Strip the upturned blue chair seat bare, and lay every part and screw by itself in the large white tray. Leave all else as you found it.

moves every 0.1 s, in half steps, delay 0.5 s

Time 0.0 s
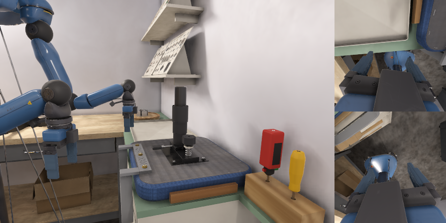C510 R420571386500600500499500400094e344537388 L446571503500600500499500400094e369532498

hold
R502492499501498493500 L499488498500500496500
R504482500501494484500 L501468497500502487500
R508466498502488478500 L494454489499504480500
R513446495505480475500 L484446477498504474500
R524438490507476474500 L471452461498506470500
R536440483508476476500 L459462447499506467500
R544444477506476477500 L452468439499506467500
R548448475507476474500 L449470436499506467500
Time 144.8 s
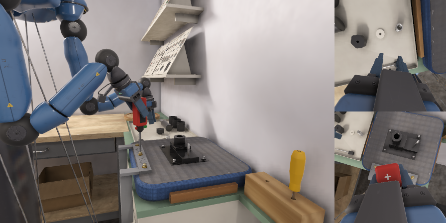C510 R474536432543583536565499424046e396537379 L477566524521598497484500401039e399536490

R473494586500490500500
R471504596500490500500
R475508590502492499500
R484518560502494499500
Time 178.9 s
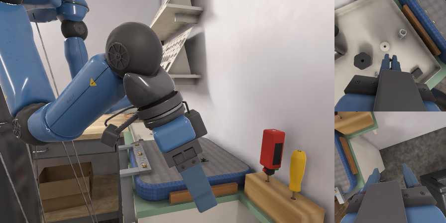C510 R513546321542591506514500401064e428527355 L481580535554579471453500412010e396537492

L500506500500500500517
hold
hold
hold
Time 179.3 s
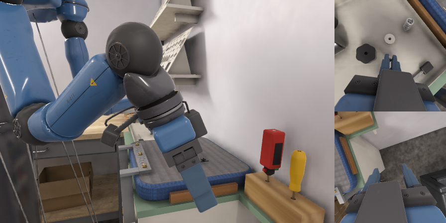C510 R513546321542591506514500401064e428527355 L478587539554579470451500413010e397536495

hold
hold
L491476505
L486452503
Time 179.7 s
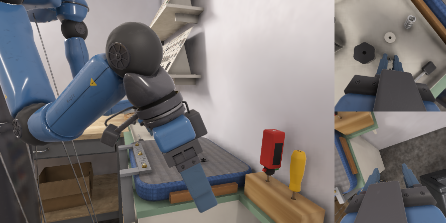C510 R513546321542591506514500401064e428527355 L478588539554579470451500413025e397536495

L491444482500494504500
L501446454500488509500
L514458427502486512500
L524470411503482514500
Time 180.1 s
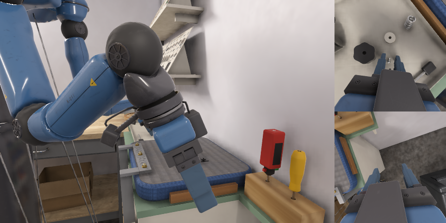C510 R513546321542591506514500401064e428527355 L478588539554579470451500413027e397536495

L525476406503480514500
L525478406501480515500
L526476407501480515500
L525476406501480515500
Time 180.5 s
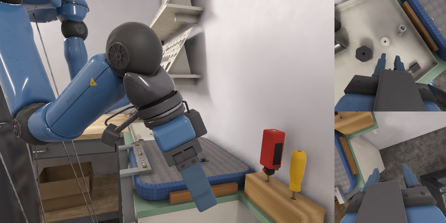C510 R513546321542591506514500401064e428527355 L477576533552581474457499410027e394537491

L524478404501480515500
L524482404501480515500
L526486403501480515500
L525490401501480515500
